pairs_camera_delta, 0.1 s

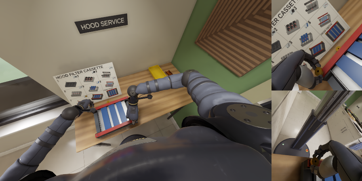R -4 197 646, 0 53 85, -5 85 -53, 20, tips 16 29 124, 24 65 126, 6 65 125, -10 43 55, -22 42 51. L -334 135 685, -1 53 85, 13 84 -53, 20, tips 15 -29 124, 23 -64 125, 6 -64 125, -10 -43 56, -22 -41 51. Base. Head -18 58. Camera 747, 0 -53 -85

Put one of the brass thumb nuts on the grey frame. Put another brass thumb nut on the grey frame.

R: position x=+0 y=-1 z=+1 rotation rx=+0.1 ry=+0.0 rz=+0.0 grip=-15 thumb thumb_x=+1 thumb_y=+12 thumb_z=-3 index index_x=-1 index_y=-7 index_z=-2 middle middle_x=+0 middle_y=-6 middle_z=-2 ring ring_x=+0 ring_y=+0 ring_z=+0 little little_x=+1 little_y=-1 little_z=+0 | L: position x=+0 y=+0 z=+1 grip=-15 thumb thumb_x=+1 thumb_y=-10 thumb_z=-3 index index_x=+0 index_y=+4 index_z=-1 middle middle_x=+0 middle_y=+6 middle_z=-2 ring ring_x=+0 ring_y=+0 ring_z=+0 little little_x=+1 little_y=+1 little_z=+1 | base forward=+0 left=+0 turn_left=+0.0 | head pan=-0.2 tilt=-0.1
